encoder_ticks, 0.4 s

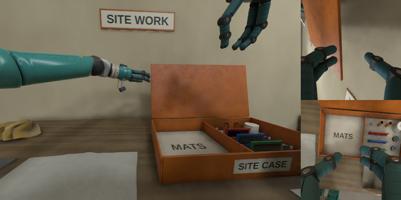R joints 94 88 -34 115 101 -106 144, 438 -300 362, 34 1 -94, 0 -100 -1, 32, tips 0 -25 146, 12 24 147, -12 24 147. L joints 89 24 -39 49 -69 36 44, 738 -97 277, 45 -87 -18, 87 48 -13, 50, tips 0 34 146, 12 -34 147, -12 -33 147. Torso joints 446. Base. Head -12 8. Camera 196 -19 246, 97 -20 -14, -21 -98 0
3121,3052,1656,3360,3201,844,3683,32,0,-25,146,12,24,147,-12,24,147,3059,2321,1602,2605,1259,2457,2549,50,0,34,146,12,-34,147,-12,-33,147,446,0,0,2048,1913,2140

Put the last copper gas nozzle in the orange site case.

3120,3053,1656,3360,3201,844,3683,32,0,-25,146,12,24,147,-12,24,147,3062,2317,1589,2616,1247,2442,2562,50,0,34,146,12,-33,147,-12,-33,147,446,0,0,2048,1912,2140
